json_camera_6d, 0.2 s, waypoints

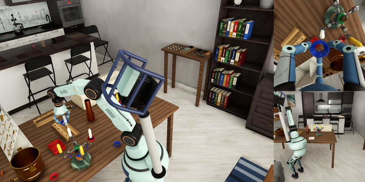R -525 221 1449, 5 85 53, -43 50 -75, 51, tips 0 -32 146, 29 17 146, -29 17 146. Base. Camera 1230, -6 -85 -52
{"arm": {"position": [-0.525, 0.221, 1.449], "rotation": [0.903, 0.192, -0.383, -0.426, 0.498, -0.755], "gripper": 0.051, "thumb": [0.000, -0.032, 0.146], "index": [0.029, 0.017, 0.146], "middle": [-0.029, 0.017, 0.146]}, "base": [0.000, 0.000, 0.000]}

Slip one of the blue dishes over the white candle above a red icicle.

{"arm": {"position": [-0.529, 0.238, 1.450], "rotation": [0.905, 0.192, -0.380, -0.424, 0.494, -0.759], "gripper": 0.036, "thumb": [0.000, -0.020, 0.143], "index": [0.013, 0.008, 0.141], "middle": [-0.013, 0.008, 0.141]}, "base": [0.000, 0.000, 0.000]}
